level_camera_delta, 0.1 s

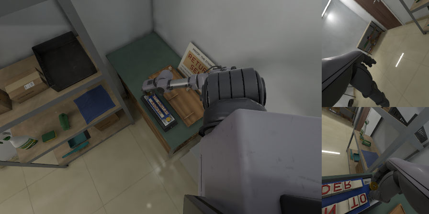R -87 891 498, -4 100 1, -99 -4 14, 21, tips 11 24 124, 22 59 126, 5 62 127, -11 40 61, -27 37 56. L -150 819 -323, -3 94 -34, 96 12 25, 96, tips 15 12 123, 26 -105 124, 5 -106 125, -16 -106 122, -40 -102 103. Base. Head -83 66. Camera 1751, 0 91 41, 100 0 0

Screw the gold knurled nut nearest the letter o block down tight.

R499501498500529500484t508518496i499491497m500489494r500500498l500500498 L500500499t500500500r500500500 B500500500
